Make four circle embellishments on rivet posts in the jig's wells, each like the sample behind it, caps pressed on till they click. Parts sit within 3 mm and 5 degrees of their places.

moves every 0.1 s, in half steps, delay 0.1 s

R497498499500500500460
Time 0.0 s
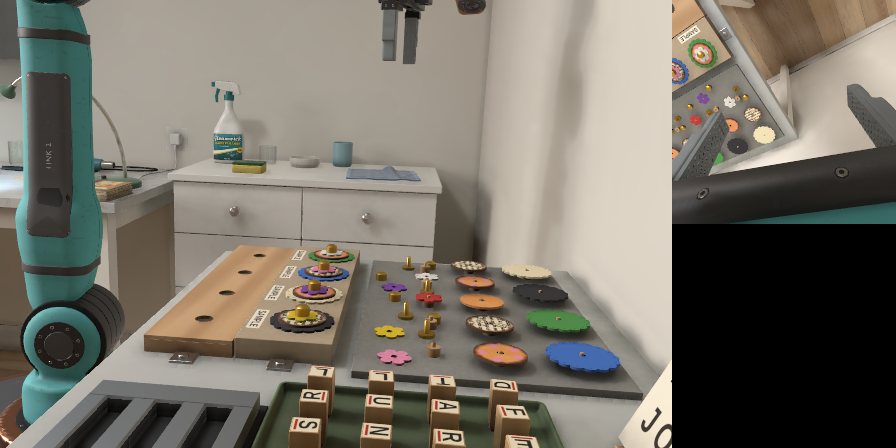C512 R523489521500600500534500594110

R497502488500494500460
R499506470500486500460
R498514442500474500460
R499520418500464500462
R500524403500456500500
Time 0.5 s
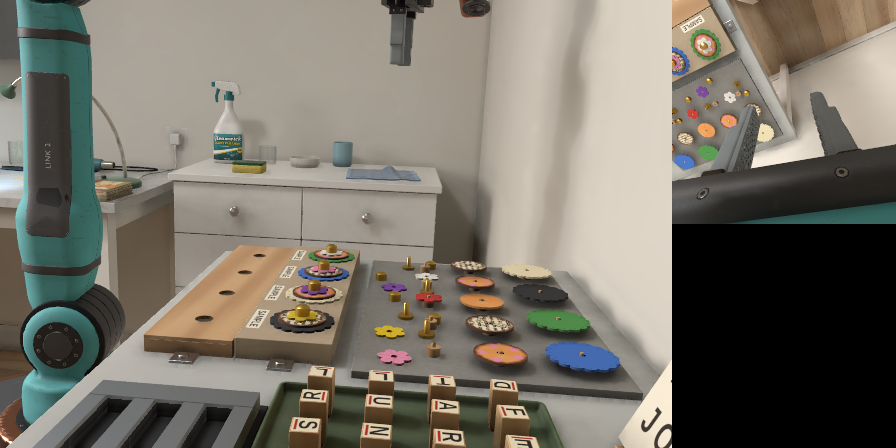C512 R523491515500600500526500597037

R499526397499454498500
R499528395499452498500
R499532395499452498500
R499532395500452500500
R499534397498452501500
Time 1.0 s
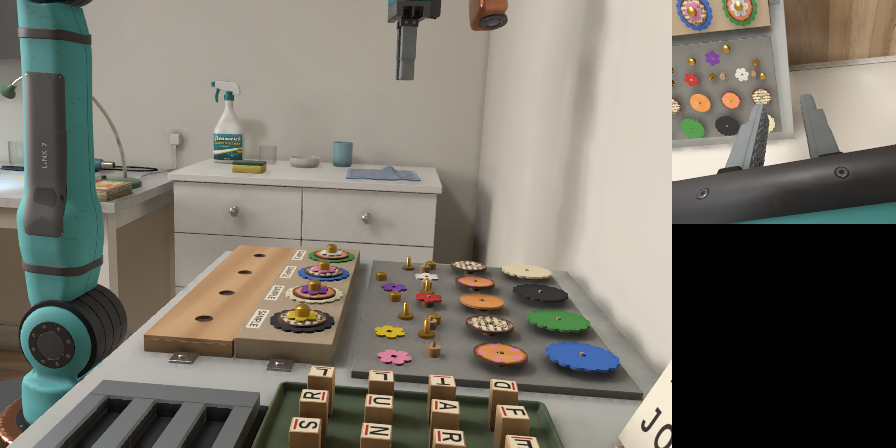C512 R523497494500600501492499600031

R499534397498452501500
R499536397497452499500
R499536397500452500500
R500538399500452500500
R501540400500452500500
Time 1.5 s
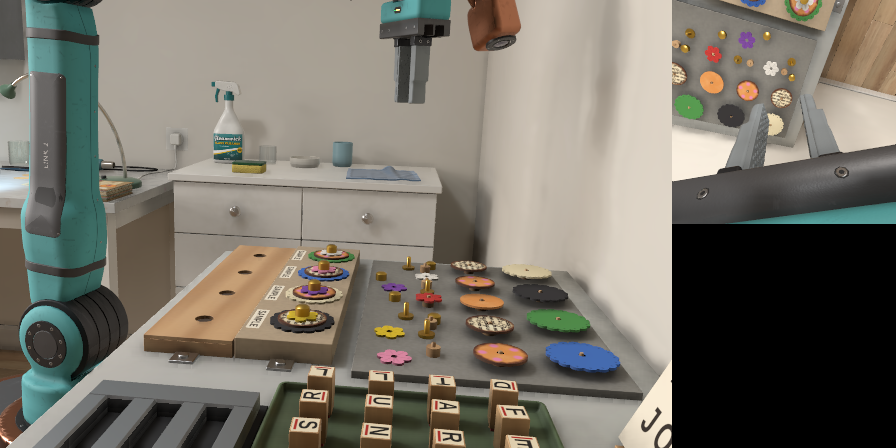C512 R523504475500600500462500592031

R499544401497452499500
R499544401497452499500
R497546402498452501500
R500548403500452500500
R500552405500452500500
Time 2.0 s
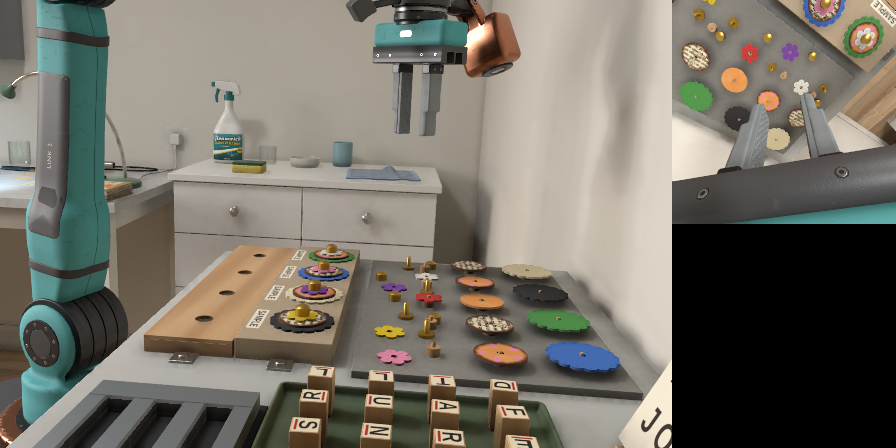C512 R524514452500600500430500571031

R501552407500452500500
R499554408498452501500
R500558409498452501500
R500562414497452499500
R499566416499452498500
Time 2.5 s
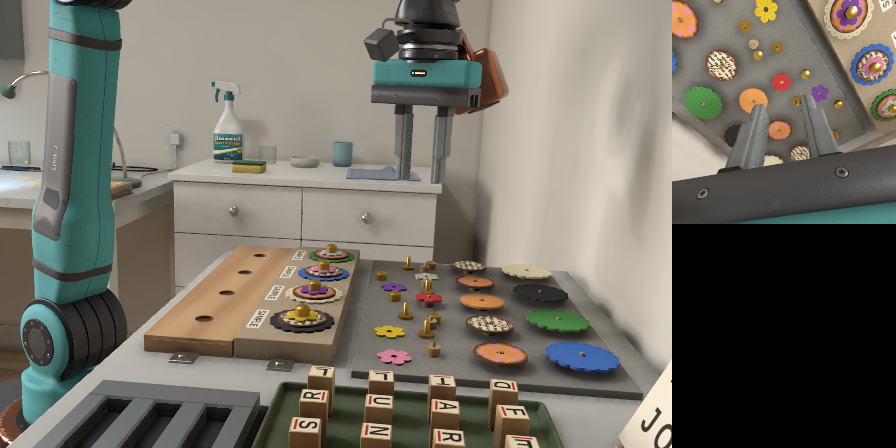C512 R524525434500600500411500546031

R500570420499452498500
R500564431500456500500
R500554446498466501500
R499534466498478501500
hold
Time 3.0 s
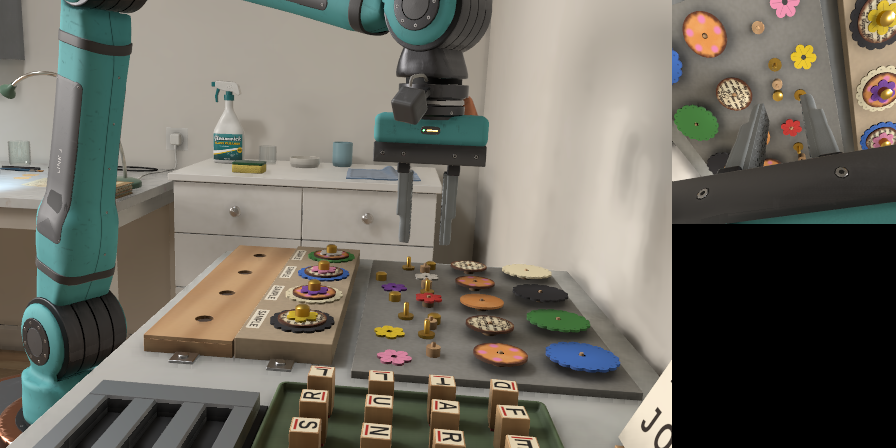C512 R524540417500600501401500513031

hold
R499498503500498500500
hold
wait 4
R499494503
hold
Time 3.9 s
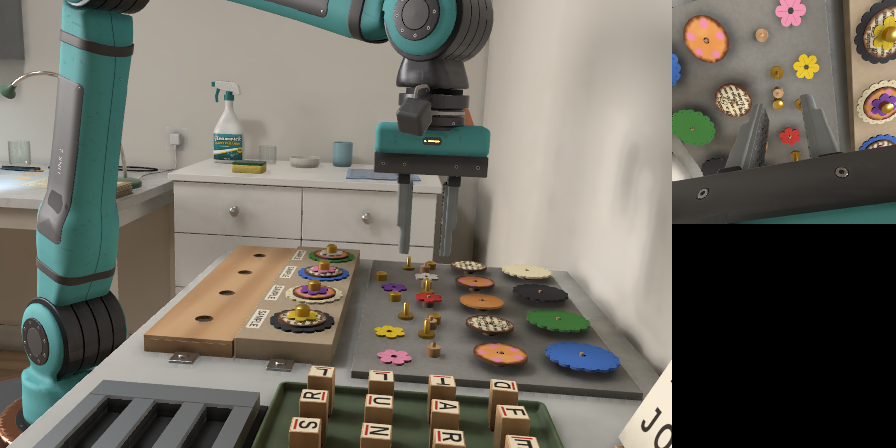C512 R524541416500600500400500510031

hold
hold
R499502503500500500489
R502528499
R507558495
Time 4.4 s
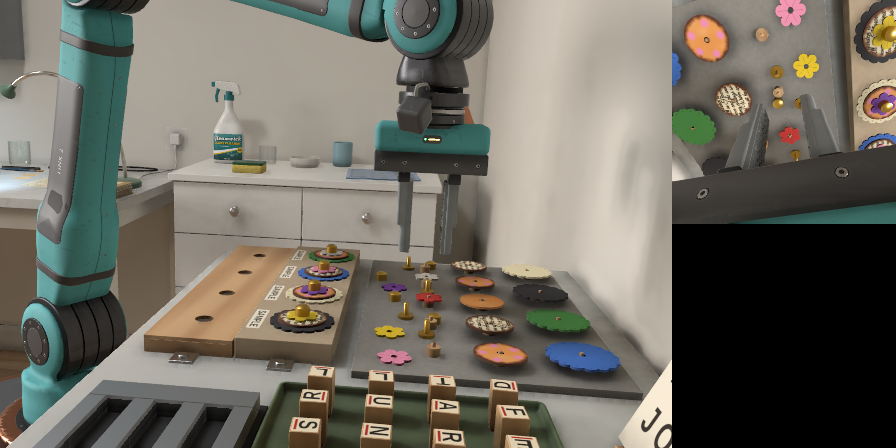C512 R524541416500600500400500510030

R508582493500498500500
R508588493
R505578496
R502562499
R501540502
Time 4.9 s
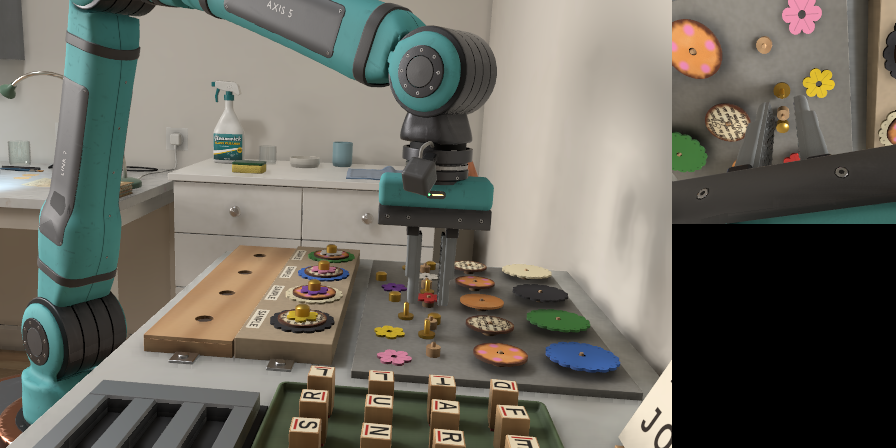C512 R525556415500600501400500509020

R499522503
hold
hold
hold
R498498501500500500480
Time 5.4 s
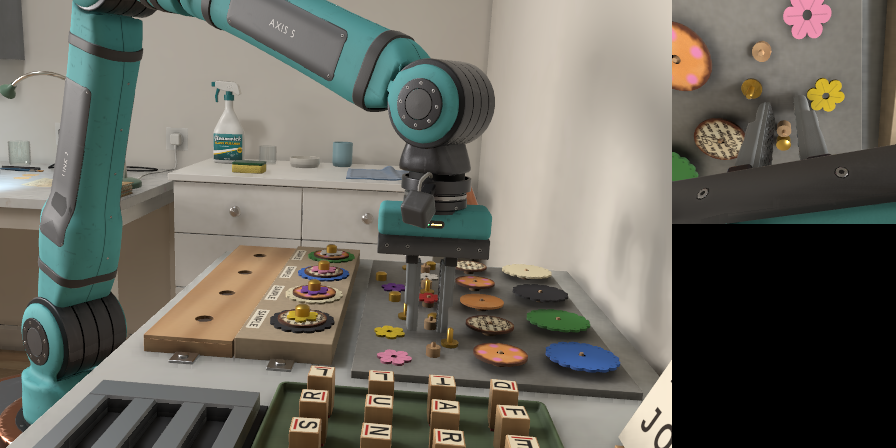C512 R526562415500600500400500509020

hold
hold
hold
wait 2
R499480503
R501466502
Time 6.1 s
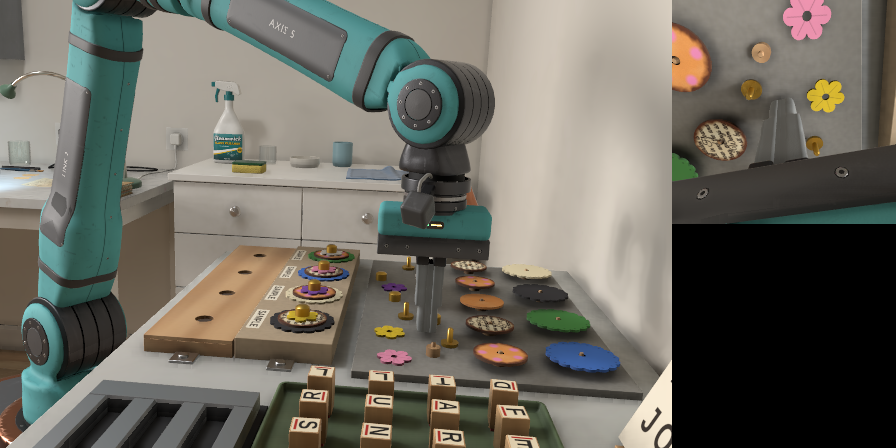C512 R525562414500600501400500509000

R505464496
R513476488500500500520
R520488481
R525492477
R521496478
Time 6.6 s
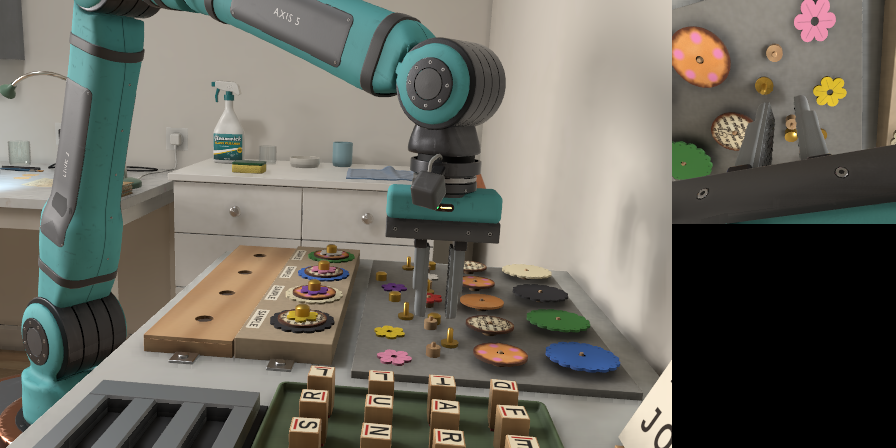C512 R528557412500600501400500509020

R519498482
R511502489
hold
hold
hold
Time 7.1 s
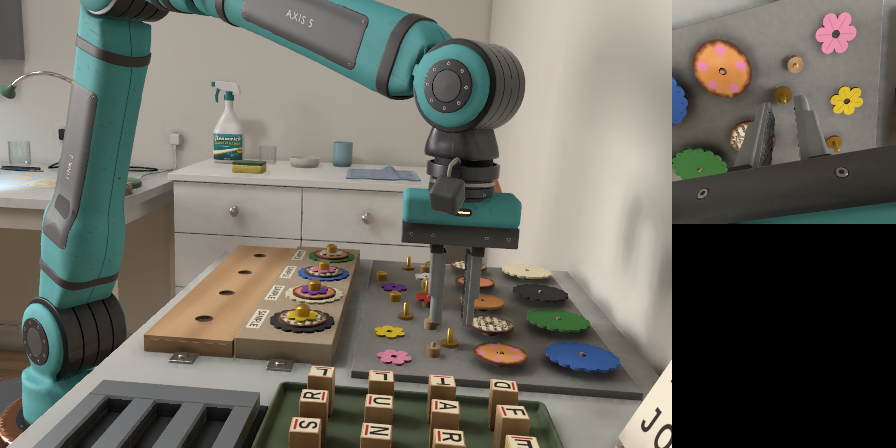C512 R531557409500600501400500509020

R498510501
R500524500
R500528500
R499520503
R499508503
hold
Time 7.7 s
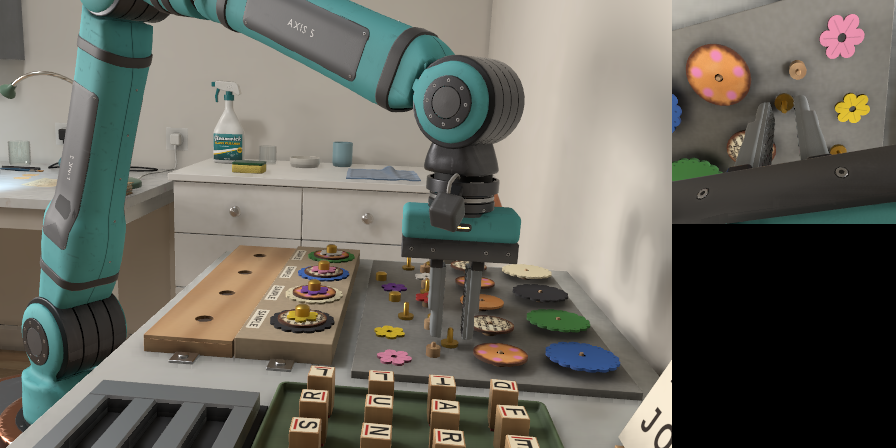C512 R531561409500600501400500509020

hold
R499498503499500498480
hold
hold
hold
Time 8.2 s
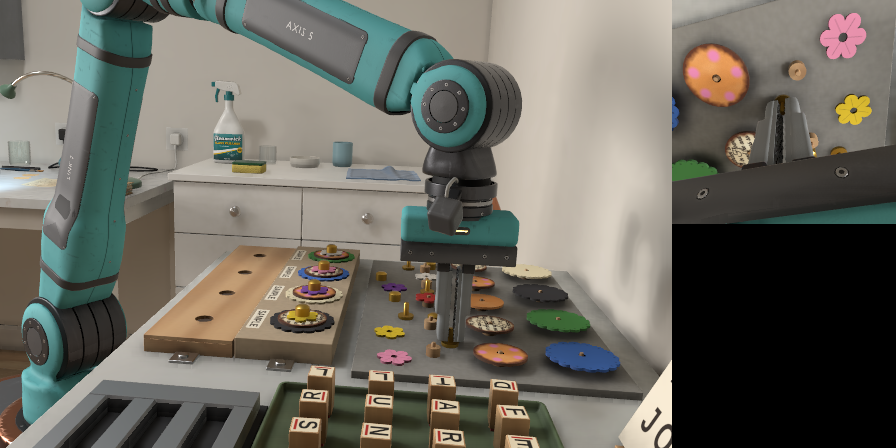C512 R531562409500600501400500509004

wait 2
R498472501
R494450502
R474436504
R447444506
R413460509
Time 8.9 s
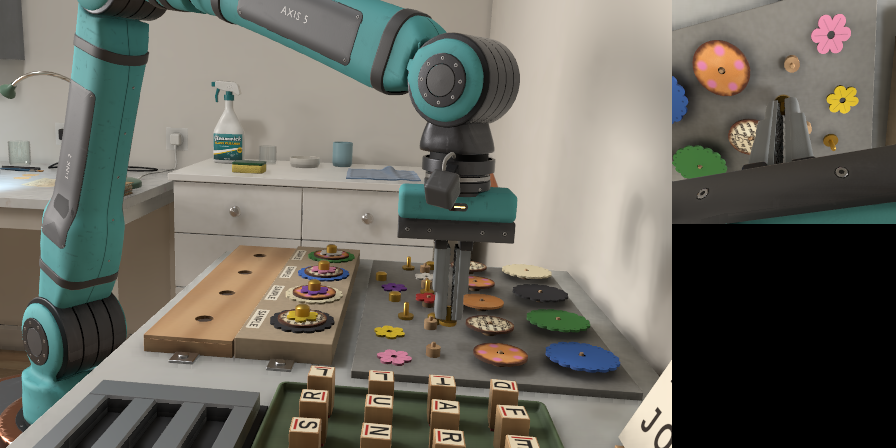C512 R529555409501600500400501509004

R390476510
R373486512
R365494513499500503500
R363496514
R363498514
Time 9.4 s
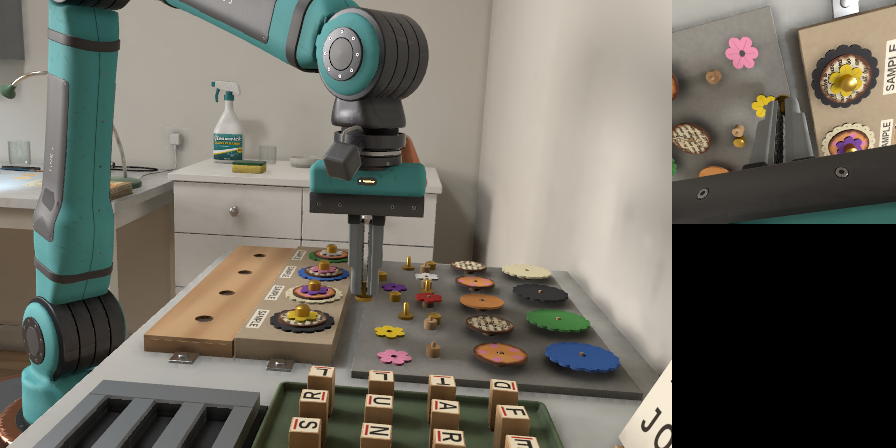C512 R509551411501600500400501509004

R363498514
R363498514500500500500
R370502514
R382508513
R407518510
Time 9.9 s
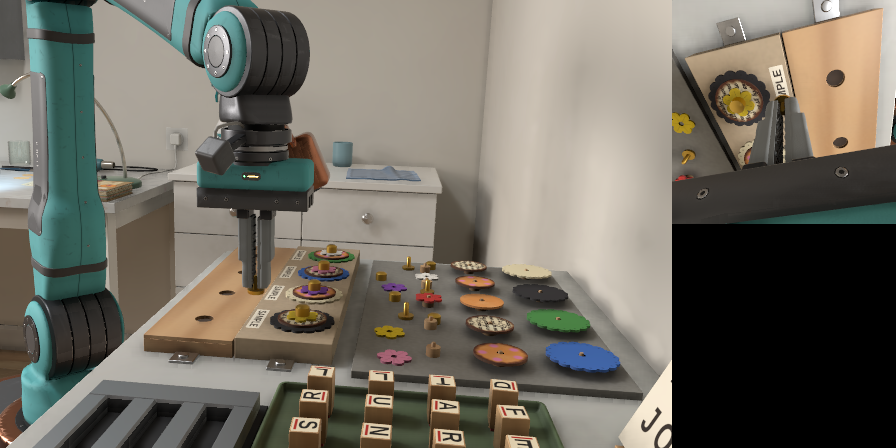C512 R478551414501600500400501509004

R430524509
R459520506
hold
hold
hold
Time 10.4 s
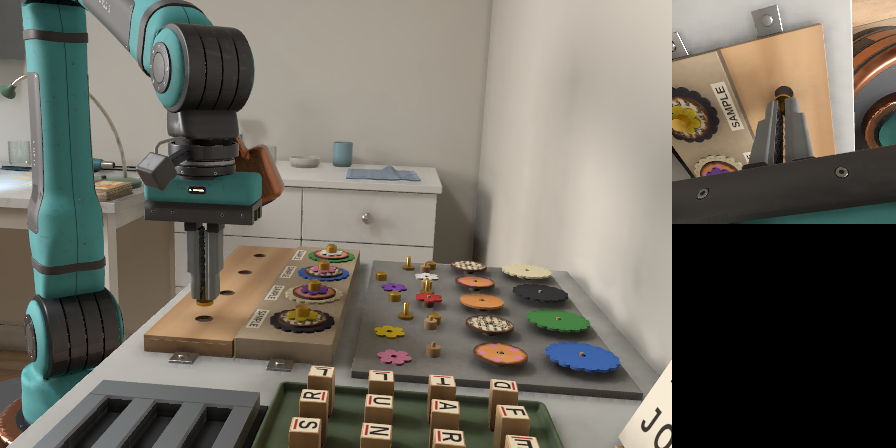C512 R467555415500600500400500509004

hold
R498508501
R498520501
R498524501
R499518503
R499510503
R499506503
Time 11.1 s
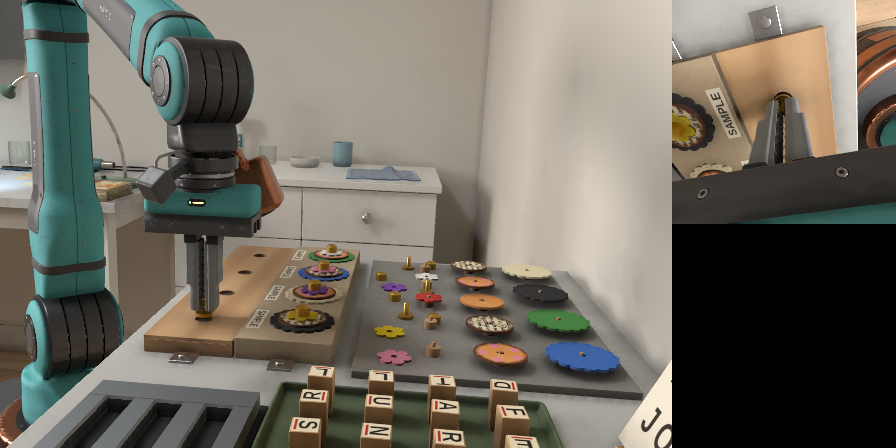C512 R467559415500600500400500509004

R498504501
hold
hold
R499498503
hold
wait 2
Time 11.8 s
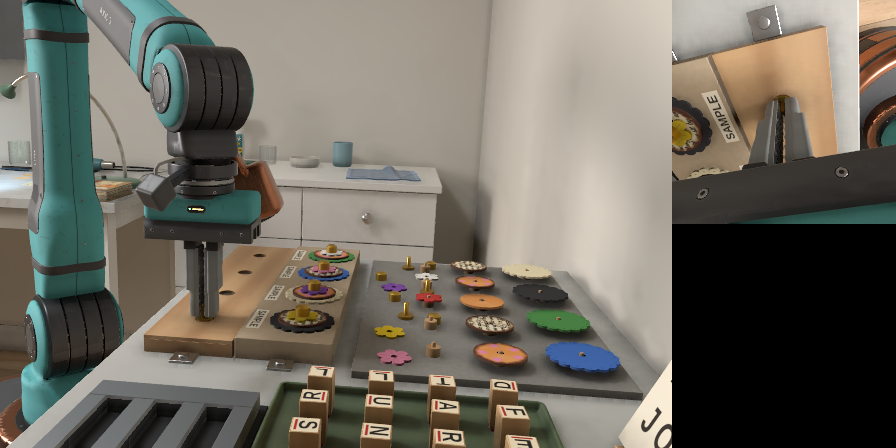C512 R466560415500600500400500509004

R499500503
hold
R499500503500500500523
hold
hold
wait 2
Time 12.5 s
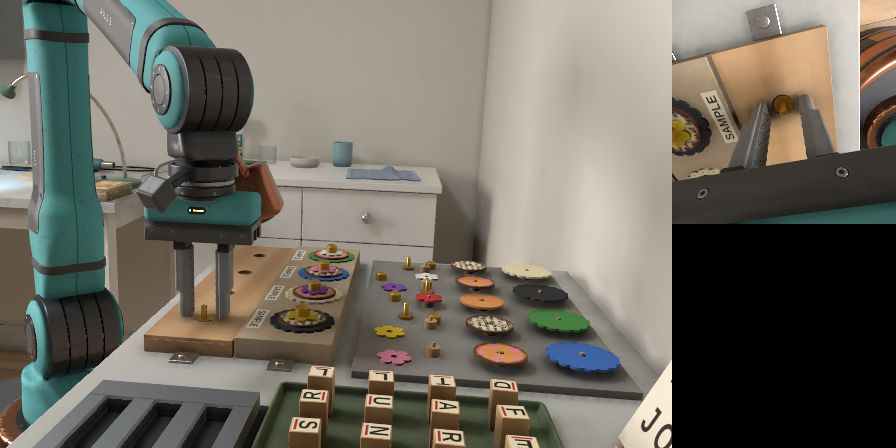C512 R467560415500600500400500509027

hold
R498476501
R503456501
R525446507
R552452516500500500492
R587466523
R613478530
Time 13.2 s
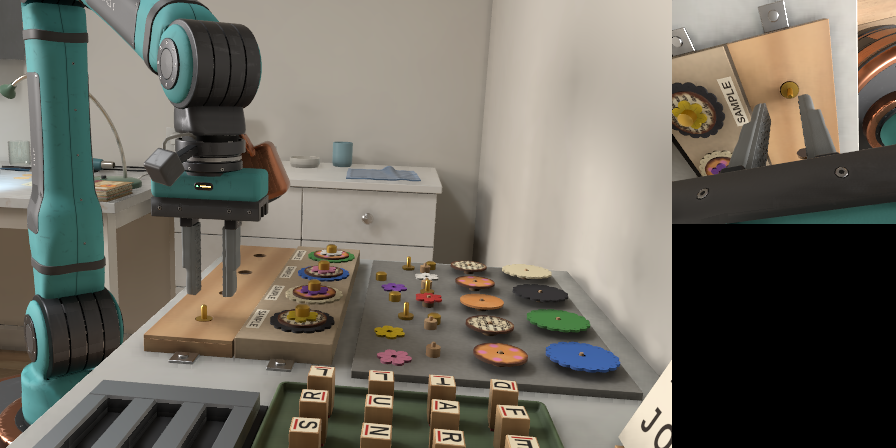C512 R470553416500600500400500509020

R630488534
R635494536
R638498537
R638498537
R633504535
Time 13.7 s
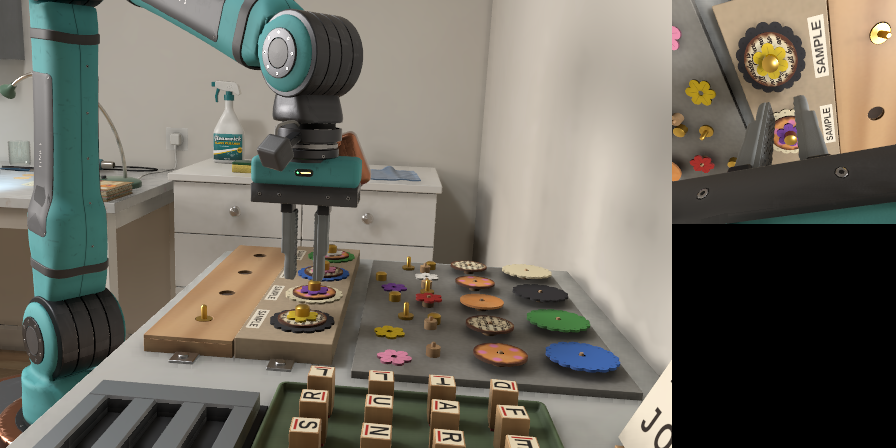C512 R495551422499600500400499509019

R621514533
R597528528
R571536521
R539530512
R517516506
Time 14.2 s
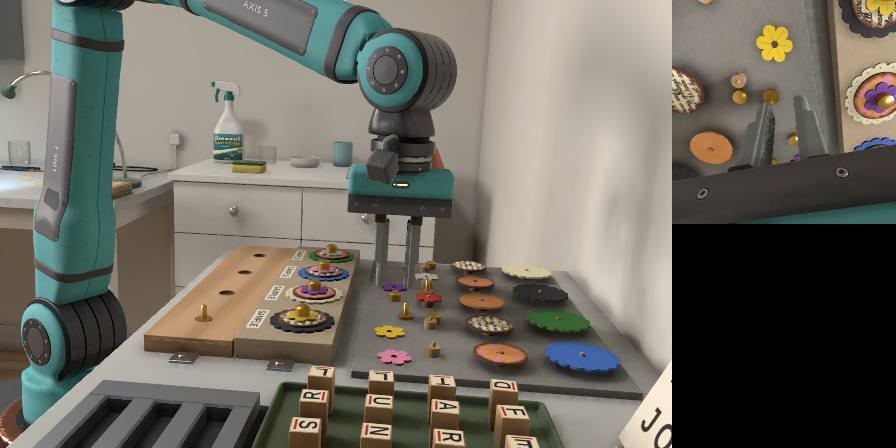C512 R519555428499600500400499509019

hold
hold
hold
R500514500
R500526500
R500528500
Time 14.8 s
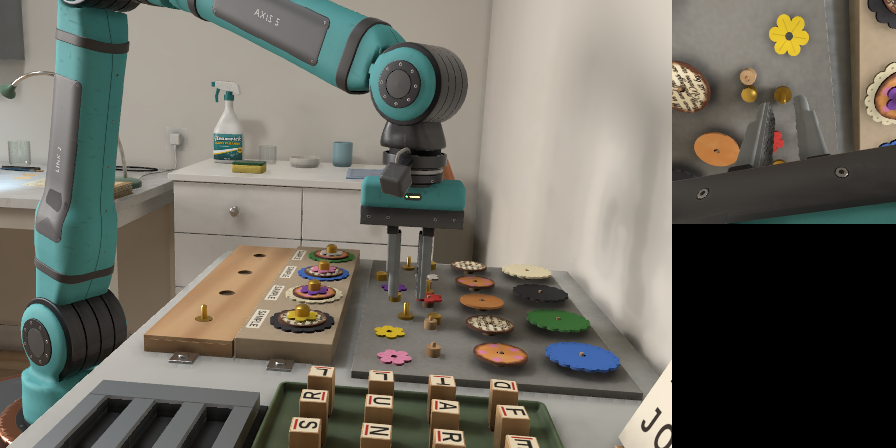C512 R521557428500600500400500509019

R498520501
hold
hold
hold
R499498503500500500480
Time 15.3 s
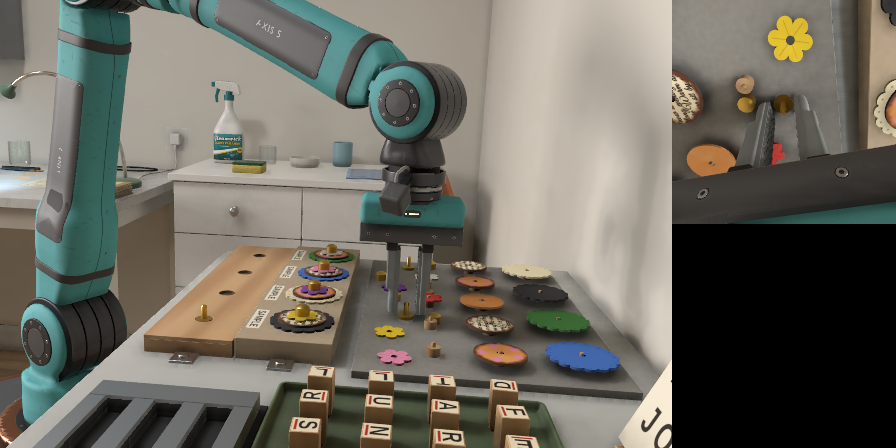C512 R521562428500600500400500509019

hold
hold
hold
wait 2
R498474501
R494450502
